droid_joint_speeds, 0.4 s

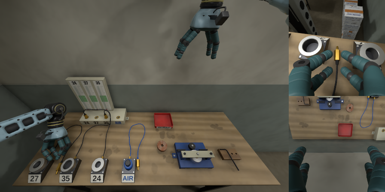R joints 140 14 -132 43 -40 110 109, 532 -203 457, 0 0 -100, 0 100 0, 112, tips 19 -66 131, 19 66 131, -19 66 131, -19 -66 131. L joints 76 72 -99 86 -76 110 113, 306 420 60, -70 -10 -71, -13 99 0, 15, tips 18 15 131, 19 -16 131, -19 -16 131, -19 15 131. Torso joints 723. Base. Camera 138 0 581, 75 -1 -66, -1 -100 0

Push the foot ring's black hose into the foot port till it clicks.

[0.00, 0.00, 0.00, 0.00, 0.00, 0.00, 0.00, 0.00, 0.000, 0.000, 0.000, 0.000, 0.000, 0.000, 0.000, 0.000, 0.000, 0.000, 0.000, 0.000, -0.12, -0.13, -0.07, -0.17, 0.03, 0.04, -0.06, 0.86, 0.000, 0.000, 0.000, 0.000, 0.000, 0.000, 0.000, 0.000, 0.000, 0.000, 0.000, 0.000, 0.000, 0.000, 0.000, 0.000]
